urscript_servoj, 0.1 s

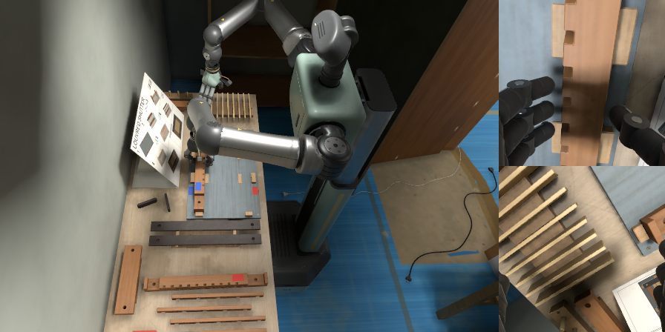R joints 114 69 -121 121 -78 3 80, 420 -366 155, -1 0 -100, 50 87 0, 126, tips 0 -75 145, 23 74 147, 0 74 147, -23 74 147. L joints 94 -5 -117 83 -64 9 -1, 471 -68 55, -4 1 -100, 100 0 -4, 48, tips 0 34 145, 23 -32 147, 0 -32 147, -23 -32 147. Torso joints 770. Base. Camera 414 855 1289, -10 -58 -81, -99 5 9
servoj([1.9866, 1.1998, -2.1201, 2.1115, -1.3649, 0.0503, 1.3976]) # right
rq_move(0) # right
set_thumb([0.000, -0.075, 0.145]) # right
set_index([0.023, 0.074, 0.147]) # right
set_middle([0.000, 0.074, 0.147]) # right
set_ring([-0.023, 0.074, 0.147]) # right
servoj([1.6391, -0.0842, -2.0442, 1.4506, -1.1147, 0.1576, -0.0216]) # left
rq_move(159) # left
set_thumb([0.000, 0.034, 0.145]) # left
set_index([0.023, -0.032, 0.147]) # left
set_middle([0.000, -0.032, 0.147]) # left
set_ring([-0.023, -0.032, 0.147]) # left
set_torso([0.770])
set_base([0.000, 0.000, 0.0000])

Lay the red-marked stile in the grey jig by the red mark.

servoj([1.9870, 1.1995, -2.1198, 2.1127, -1.3653, 0.0502, 1.3990]) # right
servoj([1.6969, -0.0245, -2.0100, 1.5714, -1.1397, 0.1565, -0.0236]) # left
set_index([0.023, -0.033, 0.147]) # left
set_base([0.000, 0.000, 0.0001])
